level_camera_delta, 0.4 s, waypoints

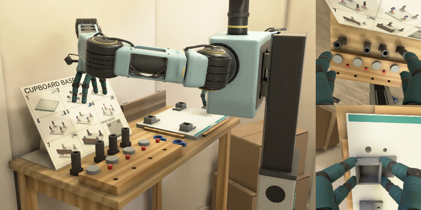R 254 467 1730, 0 100 -1, -51 -1 -86, 34, tips 19 -25 130, 19 25 131, -19 25 131, -19 -25 130. L -229 304 1218, 0 100 0, 38 0 92, 112, tips 19 66 131, 19 -66 131, -19 -66 131, -19 66 131. Base. Camera 512, 0 27 96, 100 0 0

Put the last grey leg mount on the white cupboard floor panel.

R502514500500504499485t500524491i500464482m500463483r500536482 L500500500 B500500500
